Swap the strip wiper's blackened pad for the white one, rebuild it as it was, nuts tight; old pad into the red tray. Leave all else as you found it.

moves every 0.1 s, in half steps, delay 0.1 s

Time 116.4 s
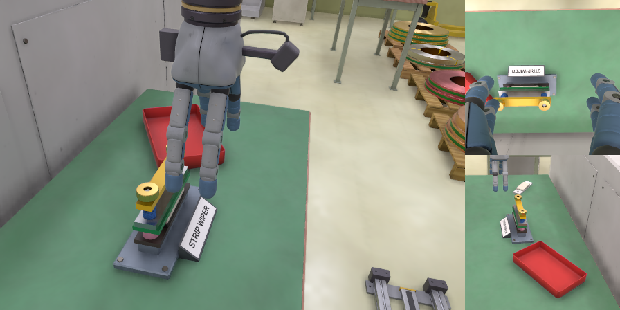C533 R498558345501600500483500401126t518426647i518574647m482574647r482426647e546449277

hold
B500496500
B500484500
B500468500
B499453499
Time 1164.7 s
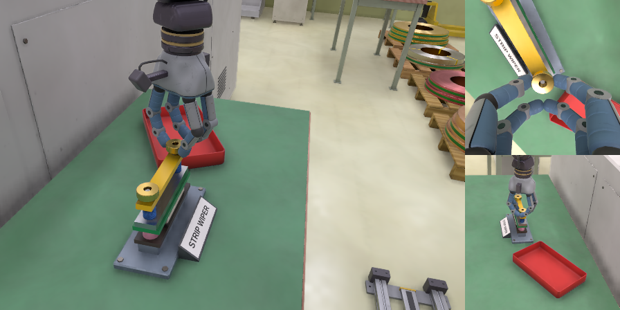C533 R486576379500600500415500552024t519481647i518521646m482508642r482494642e538457325

R487498506502404500500t499509498i500490497m500503502r500497502
R484500504500392500500t499507498i500493498m500505502r500495502
R482500502500386500500t499506498i500494498m500506502r500494502
R482500500502386502500t499505498i500496499m500506502r500494502
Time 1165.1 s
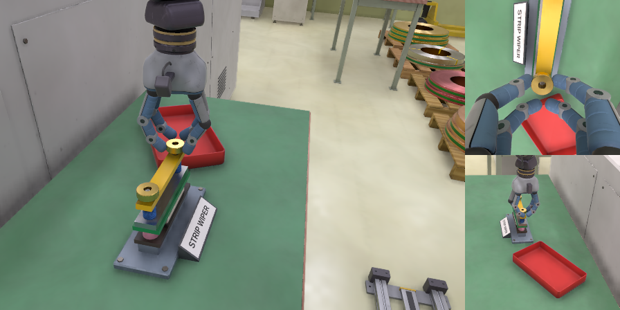C533 R483576380500600500401500483025t519480647i518520646m482513644r482490644e537458326

R483500494502386502500t499505498i500497499m500505501r500495501
R485500490500386500500r500497501
R486500487500384500500t499508497i501493498m500498499r500502499
R490500485500386500500t499511497i501489497m500493498r500507498
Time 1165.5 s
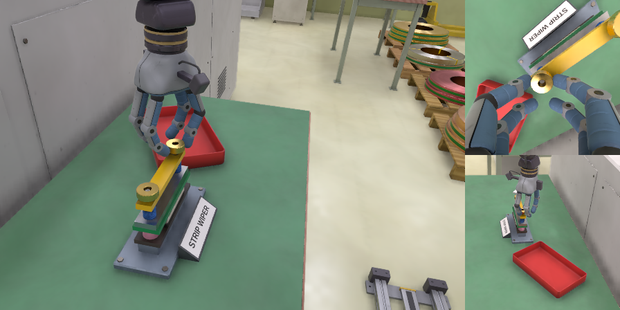C533 R480576378500600500443500418025t519479647i518521646m482517645r482485645e535458325

R492498483502386502500t499514495i501484495m500489496r500511496
R496500482502386500500t500514495m500490496r500510496
R500500482500386500500t500512495i501486495m500496498r500504498
R500500484500396500500t499510497i501490497m500503501r500497501
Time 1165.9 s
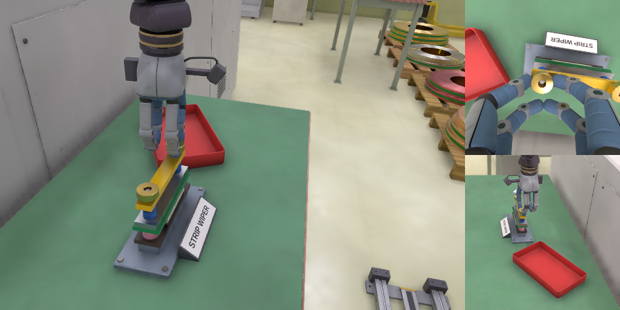C533 R479576376500600501509501400024t519480647i518520646m482508642r482494642e535458324

R504500485500416500500t499507498i501493498m500506503r500494503
R503500490500446500500i501493498m500506502r500494502
R501500494500474500500t499507498i501494498m500505502r500495502
Rt499506498i501495499m500504501r500496501
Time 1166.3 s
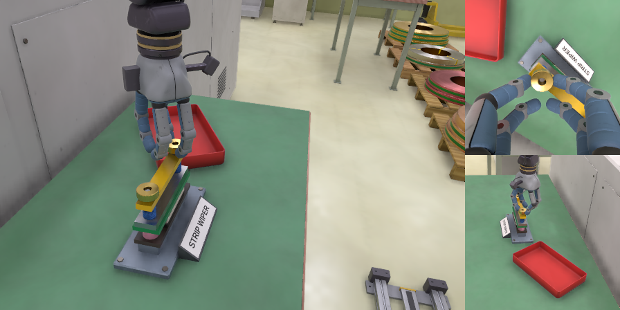C533 R479576373500600500558500418025t519480647i518520647m482514644r482488644e536457322

Rt499507498i501494498m500501500r500499500
Rt499509497i501492497m500498499r500502499
R500500500500504500500t500504499i501496499m500498500r500502500
R500500500500510500500t501500500i500500501m500500501r500500501
R498500502500522500500t500499500i500501500m500502500r500498500
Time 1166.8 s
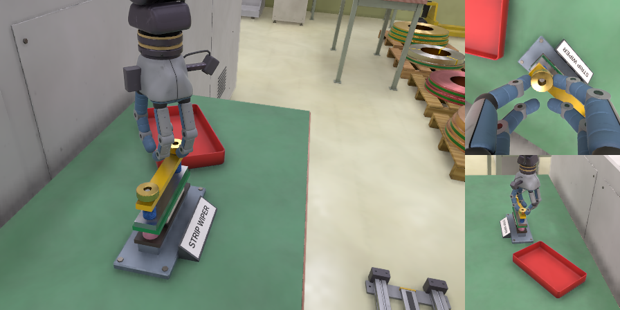C533 R480576373500600500557500418025t519479647i518521646m482514644r482489644e536457322

R498500504500536500500t500499500i500501500m500502500r500498500
R497502508498560500500t500499500i500501500m500502500r500498500
R497500512498588500500i500502499m500502500r500498500
R498500516498608500500t500496499i500505499m500506500r500494500
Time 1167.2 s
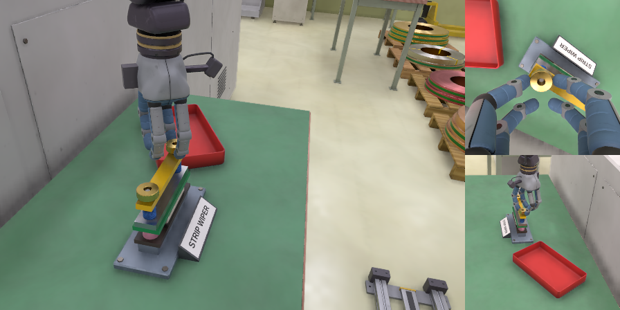C533 R479576374500600500528500404029t519477648i518522647m482516645r482486645e535458323

R502500518500614500500t500493499i500507500m500510501r500488501
R504502518500616500500m500510502r500488502
R508500515500616500500t500498500i500503501r500491502
R512500515498616500500m500504501r500495501
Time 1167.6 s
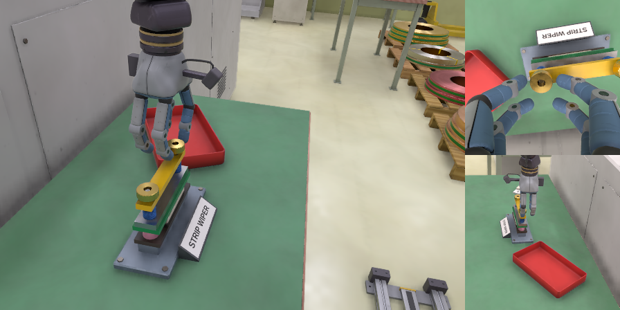C533 R479576377500600500460500408040t519471647i518527646m482524646r482477645e535458325

R514500513498616500500
R515500508498616500500
R517500504500616498500m500501500r500499500
R518500502500616498500
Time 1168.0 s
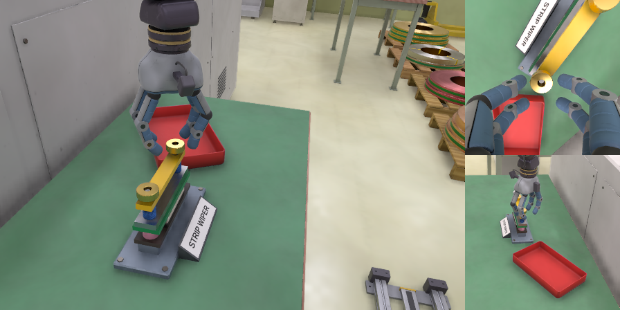C533 R482576380499600500406500466041t519471647i518529647m482527647r482473647e537458326

R518502498498616500500
R517500494498616500500
R515500492498616500500
R511500489500616500500
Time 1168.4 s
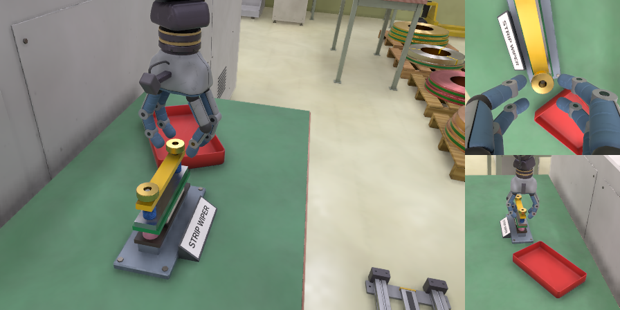C533 R486576379500600500416500554041t519472647i518529647m482528647r482472647e539457325

R511500487500616500500
R506500483500616498500
R504500483498616500500
R500500482498616500500
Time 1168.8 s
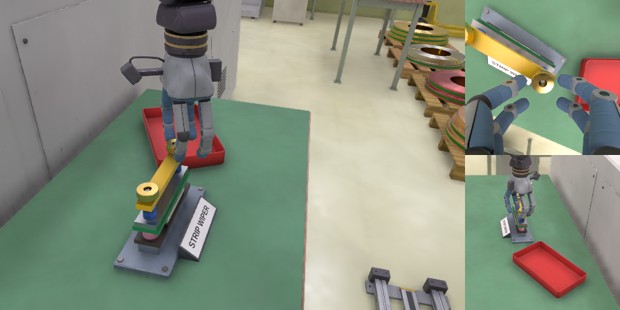C533 R488576377500600500471500596041t519472647i518529647m482528647r482472647e540456323

R498500482498616500500
R494500485500616498500
R490500487500616500500
R486500487500616500500
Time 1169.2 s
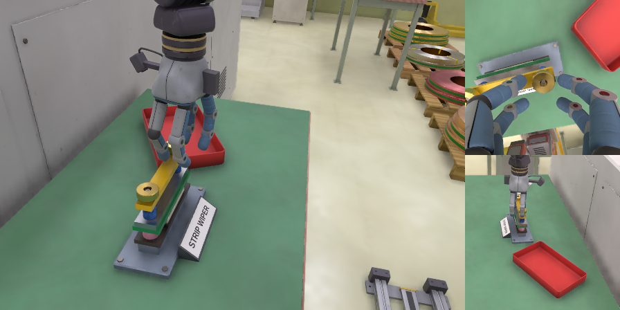C533 R487576373500600500558500581041t519472647i518529647m482528647r482472647e540455321

R485500490498616500500
R483500494498616500500
R483500496498616500500
R484500500500616500500
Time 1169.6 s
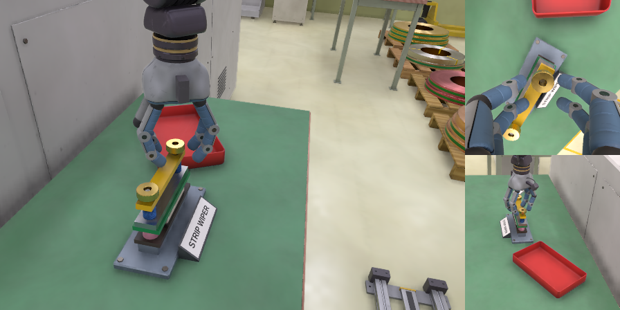C533 R484576372500600500599500513041t519472647i518529647m482528647r482472647e538455321

R484502504500616500500
R486502504500592500500
R492500503498548500500
hold
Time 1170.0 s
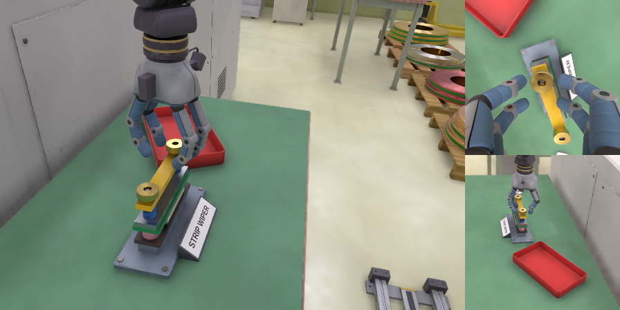C533 R481576372500600501584501446041t519472647i518529647m482528647r482472647e537456321

hold
hold
Rt500504500i500496500m500497500r500503500
Rt500506500i500494500m500495500r500507500
Rr500505500
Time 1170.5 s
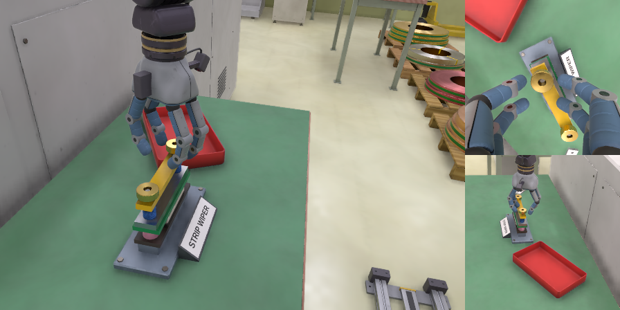C533 R481576372500600500583500445040t519472647i518528647m482528647r482472647e537456322

Rt500506500i500494500m500495500r500505500
Rt500505500i500494500m500495500r500505500
Rm500495500
Rt500504498i500494497m500495498r500505498
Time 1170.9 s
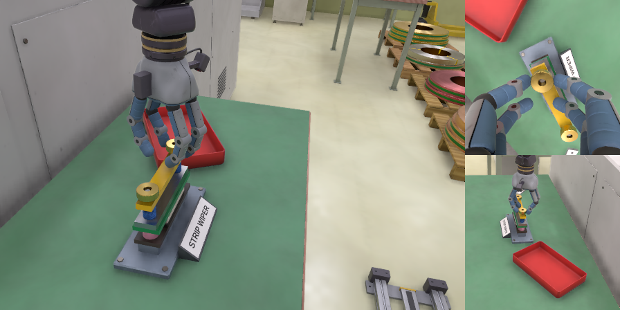C533 R481576372500600500583500445027t519479647i518522647m482521647r482480647e537456322

Rt500509496i500488495m500491496r500509496
Rt500512495i500483493m500487495r500513495
hold
R500500498500496500500t500513496i500482494m500492498r500508498
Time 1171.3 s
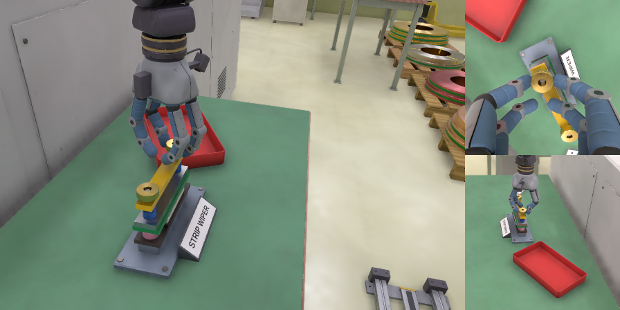C533 R481577372500600500584500445024t519480646i518520646m482510643r482490643e537456322

R502500498500486500500
R504498498500470500500r500502499
R508498497502450500500t499511496i500484494m500499499r500501499
R512500497502426500500t499510496i500486495m500501500r500499500
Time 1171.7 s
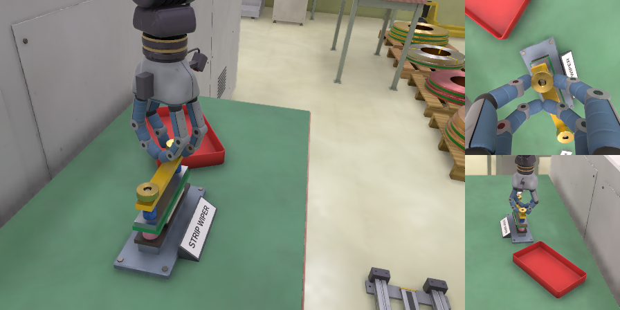C533 R481576372500600500589500454024t519480647i518520646m482507642r482493642e537456322

R516500498502402500500t499508497i500488496m500503501r500497501
R516498500500388500500i500489497m500504502r500496502
R517498504500382500500i500487496m500502501r500498501
R515500508502382500500t500510497i500486496m500499500r500501500
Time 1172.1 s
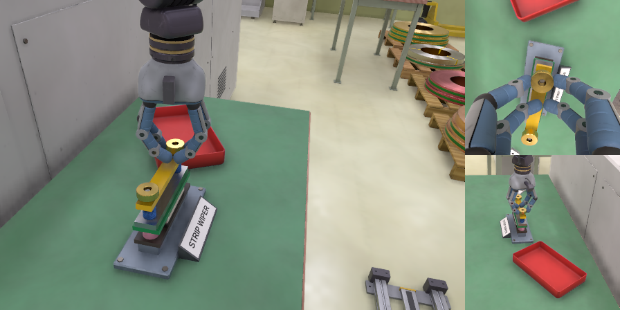C533 R484576371500600500599500514024t519480646i518520646m482509643r482491643e539455321

R514500513502380500500i500485495m500498499
R512500513500380500500i500484495
R510500515500380500500t499508497i500486495
R508500515500382500500i500488496m500502500r500498500
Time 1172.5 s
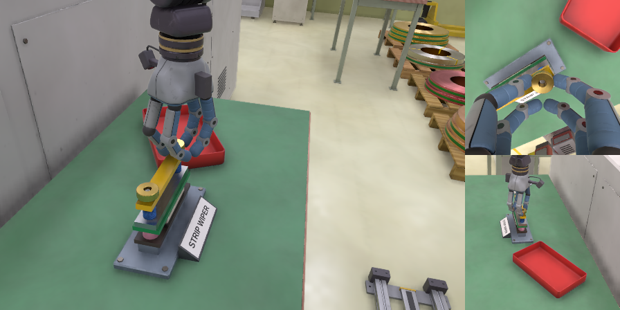C533 R487576374500600500548500588024t520481647i518520647m482509643r482492643e540455322

R504500518502382502500t499506498i500489497m500504501r500497501
R498500516500380500500i500490497r500496501
R498500516502380500500t499508498i500489497m500501501r500499501
R492500515500380500500i500487496m500499500r500501500
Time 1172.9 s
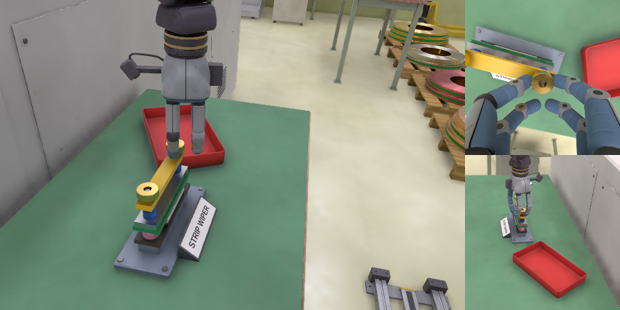C533 R487576377500600500468500595025t519480647i518521647m482512643r482489644e540456324

R492500515502382500500t499510496i501485494m500495498r500505498
R487500512502382500500t499508497i501487495m500499499r500501499
R483500506502380500500i501488496m500501500r500499500
R483500506500380500500
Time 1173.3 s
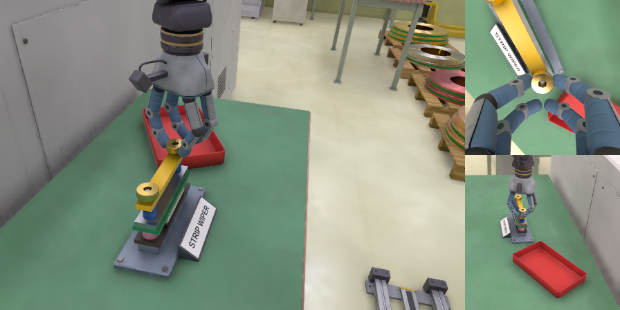C533 R485576379500600500413500550024t519480647i518520647m482509642r482492643e538457325

R482500500500382500500i501487496m500500501r500500501
R482498500502382502500t499510496i501486495m500497499r500503499
R481498496502380502500i501486495
R485500492500380500500t499510497i501487496m500499500r500501500
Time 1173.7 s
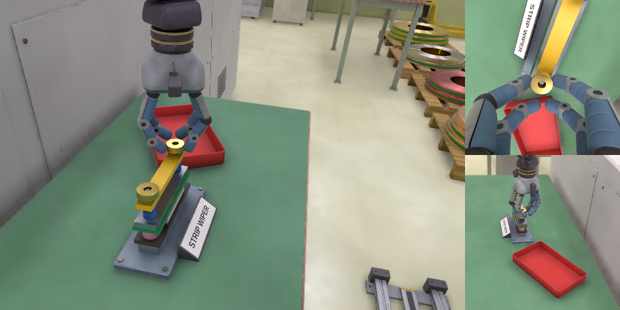C533 R482576380500600500408500460024t519480647i518520646m482509643r482491643e536458325

R485500490502382500500i501487496
R488500485502382500500
R490498483500380502500
R496500482500380500500t500509497i501489496m500501500r500499500
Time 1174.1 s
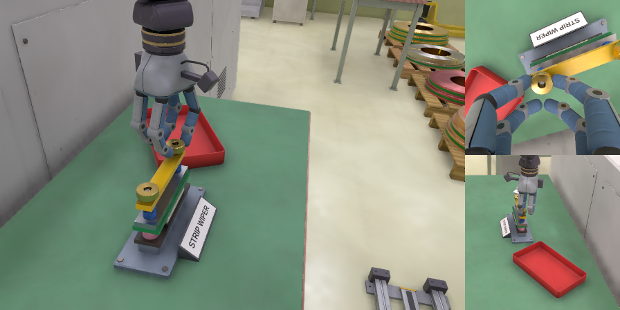C533 R479576377500600501467501405024t519480647i518520647m482509643r482491643e535458324

R502500482500382500500t500508497i501491497m500503501r500497500
R500500484502394502500t499507498i501492498m500504501r500496501
R505500487500414500500i501493498m500504501r500496501
R503500492500444500500t499509497i501489496m500500499r500501500
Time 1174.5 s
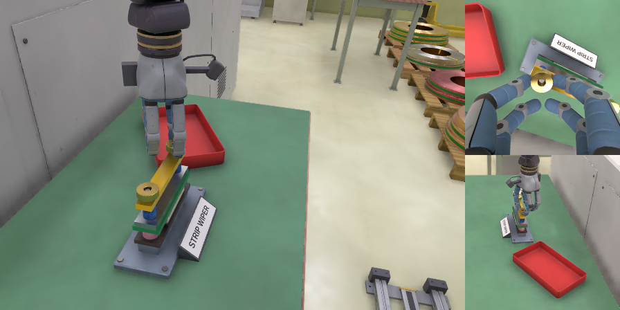C533 R479576374500600500536500407025t519479647i518520647m482511644r482489643e536457323

R502500496500474500500t500511496i501486495m500496498r500504498
Ri501486495
Rt500511496i501486495m500496499r500504498
Ri501486495
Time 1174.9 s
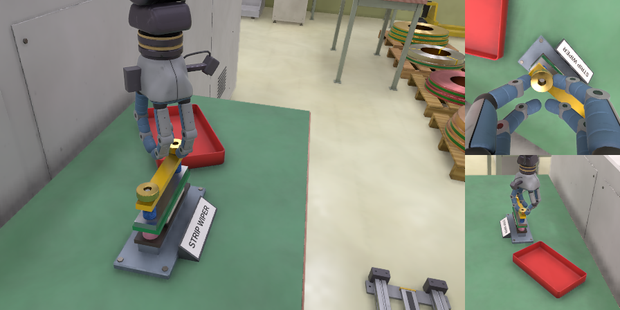C533 R480576373500600500558500418024t519480647i518520646m482509642r482492642e536457322

R500500500500502500500t500506498i500493498m500499500r500501500
R500500500500508500500t499500500i500500501m500501500r500499501
R498500502500520500500t500499500i500501500m500502500r500498501
R498500504500536500500m500503501r500497501
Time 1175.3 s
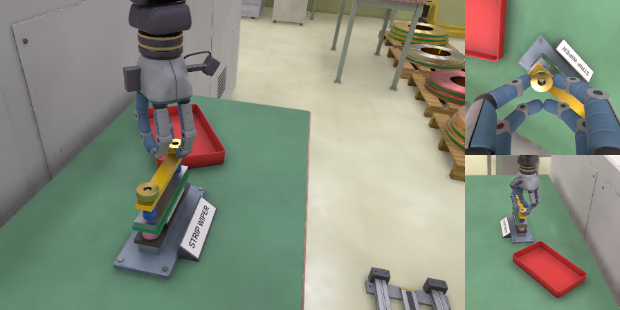C533 R479576373500600500552500415027t519478647i518521647m482509642r482492642e536457322

R497500508500560500500t500500499i500501499m500503500r500497500
R498500514498588500500t500499499m500503500r500497500
R498500516498610500500t500496500i500505500m500506501r500494501
R502500518498618500500t500492500i500507500m500512503r500487502
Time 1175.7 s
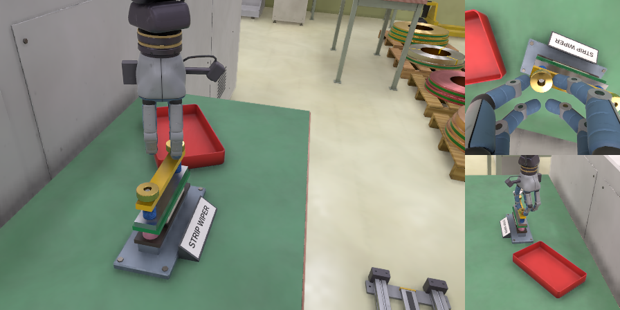C533 R479576376500600500499500400030t519476646i518522646m482512642r482488643e535458324

R504500518500618498500t500495500i500506500m500513503r500486503
R508500517498618498500t500498500m500511503r500488503
R512500513498618500500m500507502r500493502
R515500510500618500500m500504501r500496501
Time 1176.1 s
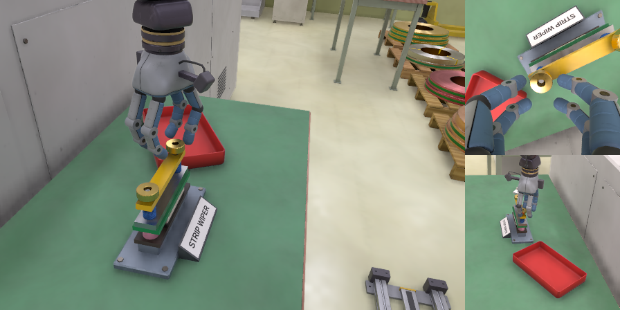C533 R480576379500600500433500426041t519471647i518528646m482525646r482475646e535458325

R515500508500618500500
R517502504500618500500
R518500502498620500500m500501500
R518500498498618500500
